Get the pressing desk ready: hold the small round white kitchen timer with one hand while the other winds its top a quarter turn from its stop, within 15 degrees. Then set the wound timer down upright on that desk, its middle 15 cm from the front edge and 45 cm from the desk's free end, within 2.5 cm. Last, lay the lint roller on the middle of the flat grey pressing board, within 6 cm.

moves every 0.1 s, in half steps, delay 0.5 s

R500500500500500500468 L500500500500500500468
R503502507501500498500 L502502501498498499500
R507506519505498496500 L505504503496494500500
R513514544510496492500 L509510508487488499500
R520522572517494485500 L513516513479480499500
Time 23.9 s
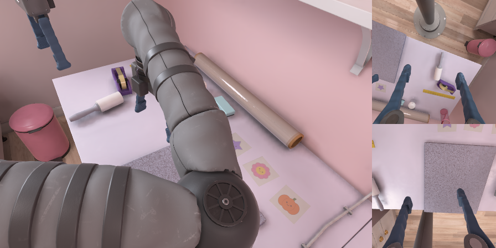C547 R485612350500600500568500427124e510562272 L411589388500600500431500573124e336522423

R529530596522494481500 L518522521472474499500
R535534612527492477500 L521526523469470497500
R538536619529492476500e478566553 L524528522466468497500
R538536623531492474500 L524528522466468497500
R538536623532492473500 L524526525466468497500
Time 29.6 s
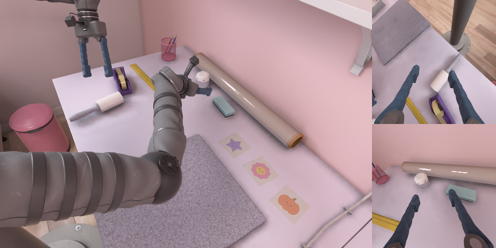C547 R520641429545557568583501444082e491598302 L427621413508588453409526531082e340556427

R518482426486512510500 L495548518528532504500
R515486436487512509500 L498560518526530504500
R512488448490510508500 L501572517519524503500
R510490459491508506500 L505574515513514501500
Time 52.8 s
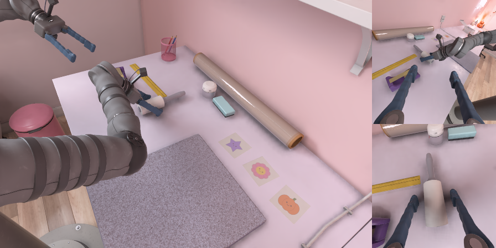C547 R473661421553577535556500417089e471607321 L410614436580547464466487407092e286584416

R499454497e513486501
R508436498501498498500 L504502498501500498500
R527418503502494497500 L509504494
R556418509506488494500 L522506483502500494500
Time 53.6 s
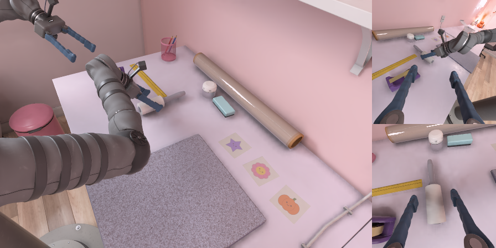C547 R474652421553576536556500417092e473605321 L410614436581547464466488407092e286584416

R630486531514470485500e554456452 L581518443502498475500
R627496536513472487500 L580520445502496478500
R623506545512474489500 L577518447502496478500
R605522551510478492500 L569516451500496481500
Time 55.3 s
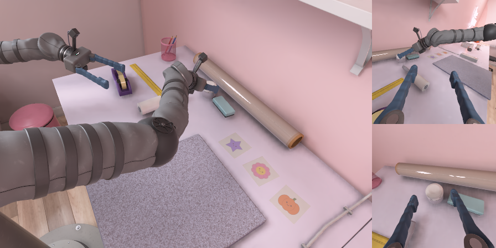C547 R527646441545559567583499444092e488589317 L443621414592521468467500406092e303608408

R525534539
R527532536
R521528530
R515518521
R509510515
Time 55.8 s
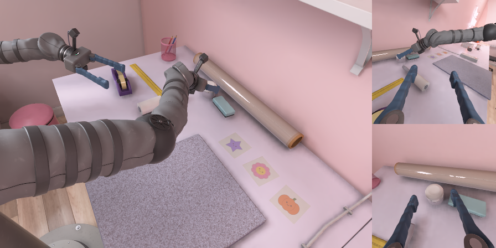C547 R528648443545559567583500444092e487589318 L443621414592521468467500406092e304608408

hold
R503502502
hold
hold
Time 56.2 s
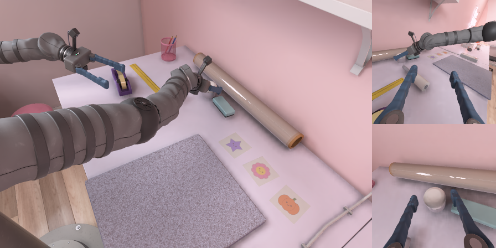C547 R533653449545559567583500444092e478588330 L443621414592521468467500406092e303608408

hold
R500500500500500500460
R500500500500500500460
R500500500500500500460
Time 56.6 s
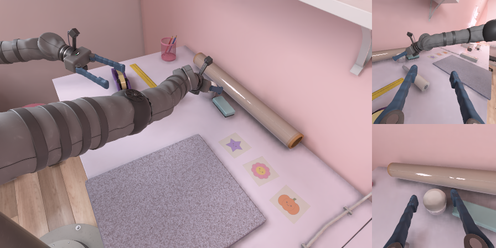C547 R534654450546559567582500443092e473587335 L443621414592521468467500406092e304608408

R500500500500500500460
hold
hold
R500494500
R500482500
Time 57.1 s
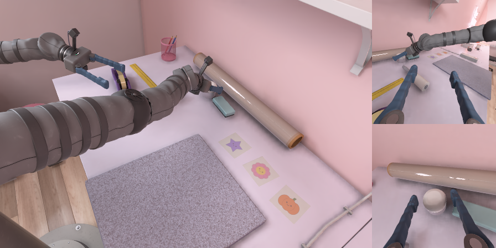C547 R534654450546559567582500443091e472587335 L443621414592521468467500406092e303608408

R500456500
R498424499e559472459
R490398494502492501500
R473386483503484502500
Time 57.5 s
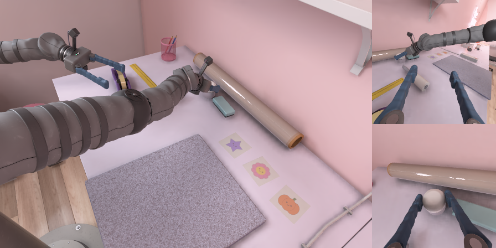C547 R534654450546559567582500443060e473587335 L443621414592521468467500406092e304608408

R456400469505472503500
R436424459505464503500
R426454453505458503500
R418474450507454504500
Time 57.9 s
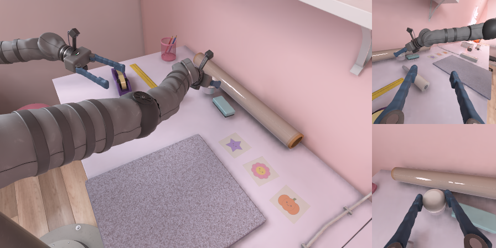C547 R533645451546559567582500443060e478586331 L443621414592521468467500406092e303608408

R419486448506452506500e547478416
R417492447507452507500e541470424
R419492448506452506500
R417492447506454506500
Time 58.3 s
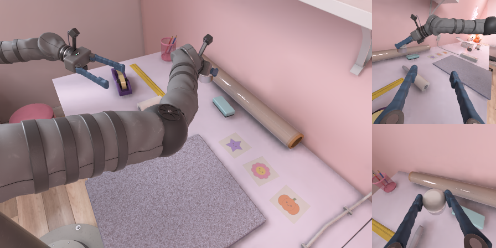C547 R525629445534557575590502457060e492580317 L443621414592521468467500406092e303608408

R419490448507454504500
R417490447507454504500
R420488447508454505500 L506502499
R418488446507454507500 L513508494
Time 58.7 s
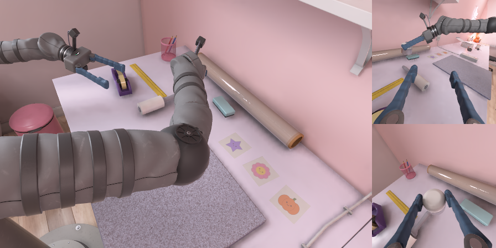C547 R511627436510555583598506484060e501577301 L443621414592521468467500406092e303608408

R418488446508452505500 L532516487501500498500
R417488447508452505500 L555524481
R420488447508454505500 L575526475
R422488448508454505500 L585524471
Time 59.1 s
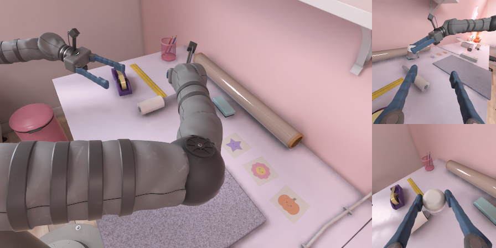C547 R497625427486552584599508511060e506573292 L443621414592521468467500406092e303608408

R428490449507458504500 L583522470500500500500
R435490456507462504500e494516494 L574518473
R449492465505470503500 L562514478
R463494476503478502500 L550512482
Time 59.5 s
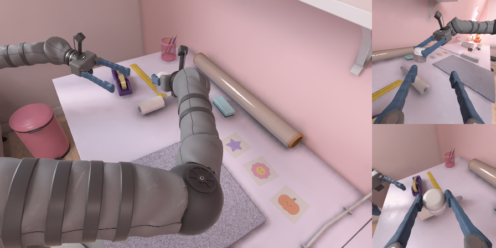C547 R483623417462548579592510538060e505579284 L449624412592521468467500406092e308610407

R478496486 L536508488
R490498494501494503500 L526506493
L515502495
L507502497
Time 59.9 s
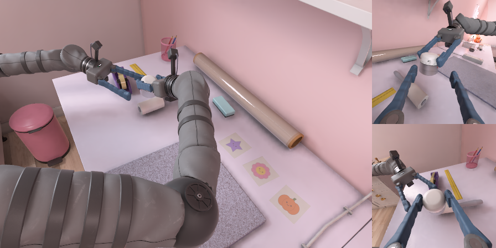C547 R472622410445545570581510557060e504584281 L462628407592520467466500406092e322613406

hold
hold
L500502500500500500460
L498504499500500500460
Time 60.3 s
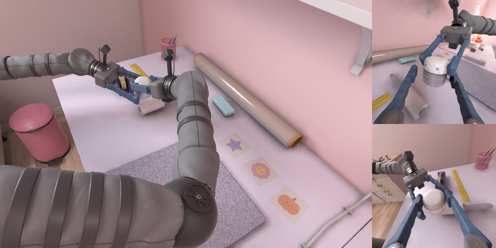C547 R467621406437543565575511565060e504585281 L470629405592520467467500406092e329613404

L498504499500500500460
hold
R500500500498506499500 L499500502500500500467
R500500500497514501500
R502502501494528501500
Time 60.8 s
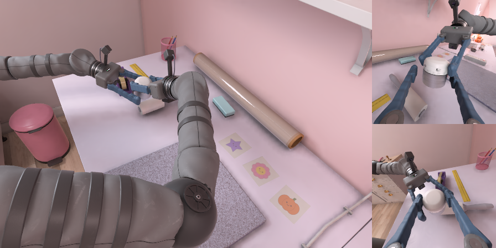C547 R467621406437543565575511565060e504585281 L470630404592521468467501406092e329613404

R504502500492540502500
R504500500491544504500
R504500498491540504500e521438482
R506502499492536502500e521428497
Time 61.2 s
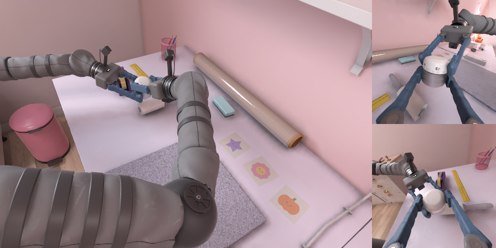C547 R467621406438543566576511564060e504585281 L470630404592520468467501406057e329614404

R502502497492532502500e517434504
R499502497493530503500e509464501
R498500496493528503500
R498502499493528503500
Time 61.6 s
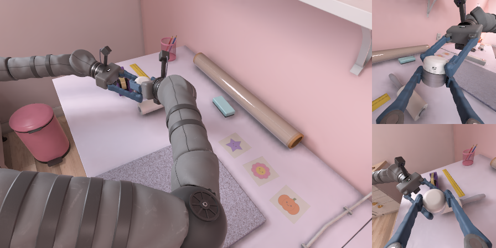C547 R467622407454546576588515544060e506581275 L470630404592520467466501406057e329614404

R498502499493532503500e484562492
R500504500491542504500e478574500
R503504499488554504500
R503502499487562506500
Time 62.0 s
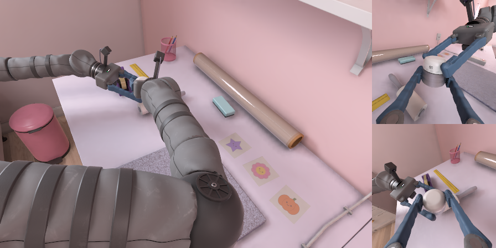C547 R468621407470548582595518525060e509570275 L470630404592520467466501406057e329614404

R506502499487564506500
R504502498487564506500
R504504498488564504500
R502502497488564504500
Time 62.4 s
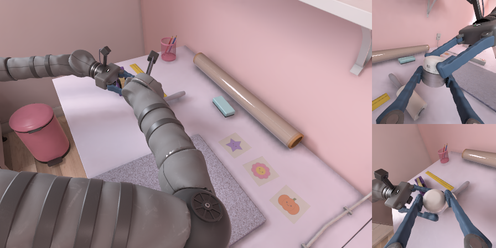C547 R468622407487552585598520503060e507579274 L470630404592520467466501406057e329614404

R502504497488562504500 L503500502
R501502498488554504500e444540592
R499502497488546504500e448530578
R498502499492532502500
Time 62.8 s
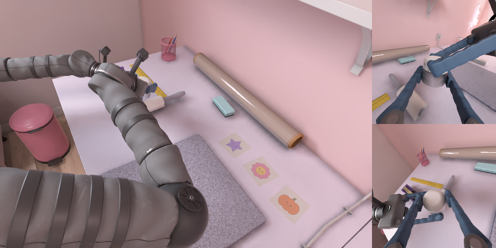C547 R469621407518559579591522464060e501590282 L470630404593520468467501406057e329614403

R497502498494522501500
hold
hold
hold
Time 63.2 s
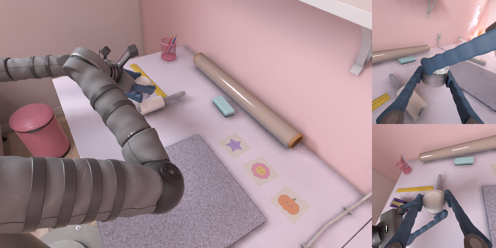C547 R470622406542564564571520433060e492599298 L470630404593520468467501406057e329614403

hold
L500500500500500500500
hold
hold
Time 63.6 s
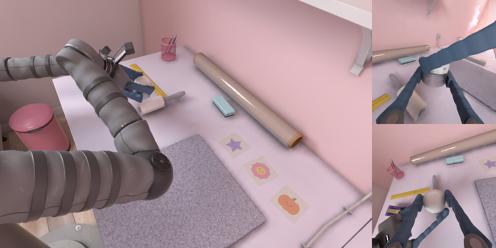C547 R470621406550566556561519423060e486602306 L470630404592520467467501406057e329614404

hold
L500500500
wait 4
L502500501500500500535
L503500502
L503500502501500503500
hold
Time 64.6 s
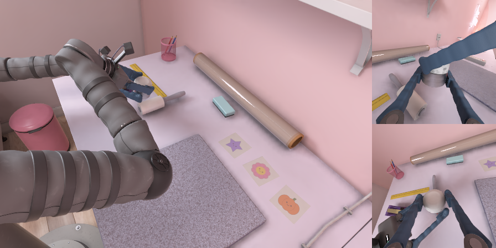C547 R469622406550566556561519423060e486602306 L469630404592520467467500406057e329614403

hold
hold
hold
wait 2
L500500500
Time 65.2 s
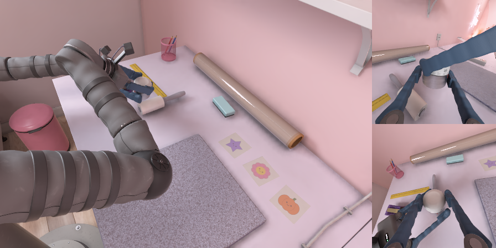C547 R469622406550566556562519423060e486602306 L470630405592520467467500406081e329614404

L497498501
L491498504
L476494508
L460492515
L439486521
L421482528501502498500
R495502497498500499500 L406478535504506500500
